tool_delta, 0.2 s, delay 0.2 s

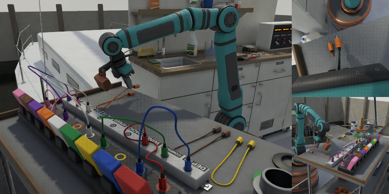R -74 369 1065, 33 91 26, 63 0 -78, 3. Camera 436, 0 37 93, 100 0 0

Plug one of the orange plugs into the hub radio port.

R503508489483499536497
